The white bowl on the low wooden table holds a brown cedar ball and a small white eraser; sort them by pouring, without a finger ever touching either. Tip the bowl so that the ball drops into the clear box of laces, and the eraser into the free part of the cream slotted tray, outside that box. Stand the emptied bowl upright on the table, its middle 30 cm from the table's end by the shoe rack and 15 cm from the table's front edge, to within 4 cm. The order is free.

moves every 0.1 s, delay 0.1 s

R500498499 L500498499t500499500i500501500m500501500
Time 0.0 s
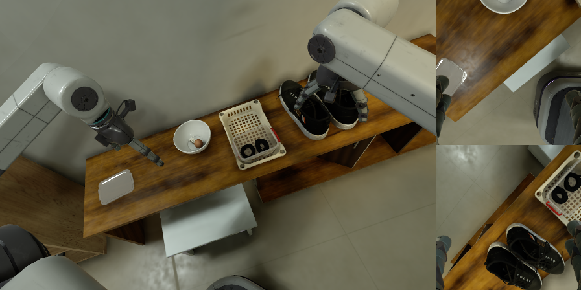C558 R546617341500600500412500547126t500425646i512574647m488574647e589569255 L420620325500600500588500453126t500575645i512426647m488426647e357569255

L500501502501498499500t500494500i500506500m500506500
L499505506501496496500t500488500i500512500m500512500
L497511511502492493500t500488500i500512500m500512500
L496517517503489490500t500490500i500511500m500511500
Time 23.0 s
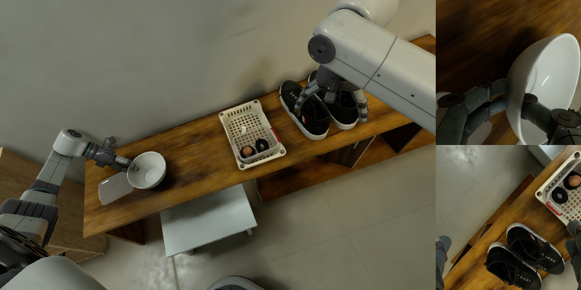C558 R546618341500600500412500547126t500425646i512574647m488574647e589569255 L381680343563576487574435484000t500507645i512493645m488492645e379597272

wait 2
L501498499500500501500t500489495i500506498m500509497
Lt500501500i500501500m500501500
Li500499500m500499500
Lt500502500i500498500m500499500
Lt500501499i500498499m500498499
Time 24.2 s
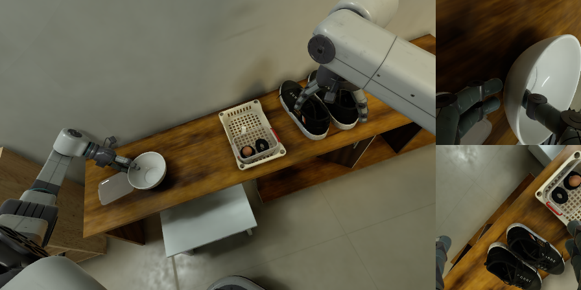C558 R546618341500600500412500547126t500425646i512574647m488574647e589569255 L381680344563577487575436484018t500518645i512484646m488482646e379597272

L500495499t500505501i500493501m500495501
L498491499t500505500m500496500
L496484500
L493476500e496496499
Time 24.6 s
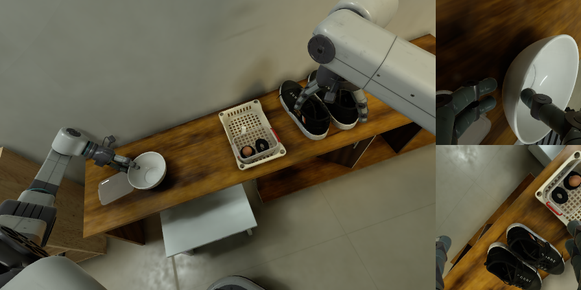C558 R546618341500600500412500547126t500425646i512574647m488574647e589569255 L380679344563577487575436484028t500523646i512478647m488478647e378597272

L493469499t500504500i500496500m500496500e493495495
L494464496t500509500i500491500m500490500
L497460493t500514500i500486500m500485500
L501455490t500517500i500482500m500482500
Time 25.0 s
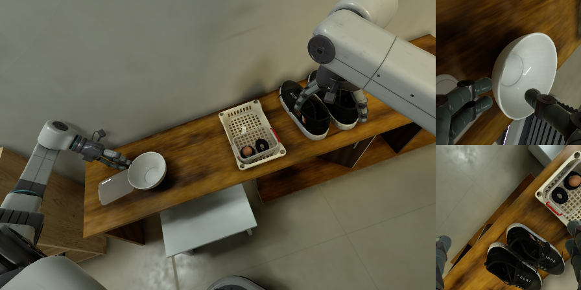C558 R546618341500600500412500547126t500425646i512574647m488574647e589569255 L377666343562577487575436484040t500529645i512472647m488472647e374594267

L503457489t500517500i500482500m500483500
L503467491e494496489
L502479494
L502490497
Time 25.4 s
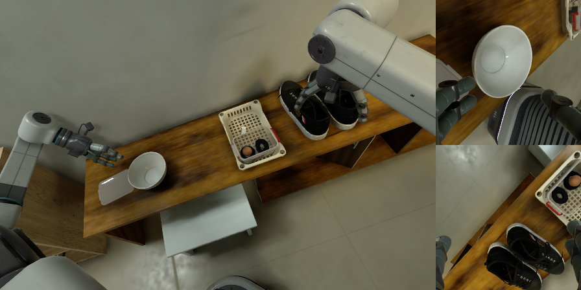C557 R546618341500600500412500547126t500425646i512574647m488574647e589569255 L378652340562577487575436483076t500547645i512454647m488454647e369591259

hold
hold
L500498499
hold
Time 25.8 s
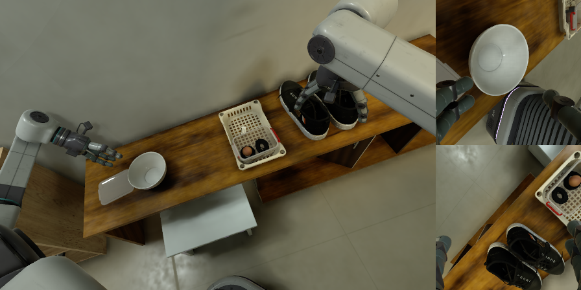C558 R546618341500600500412500547126t500425646i512574647m488574647e589569255 L378651340563577487575436484078t500548645i512453647m488453647e369591258

hold
L500498499
hold
hold
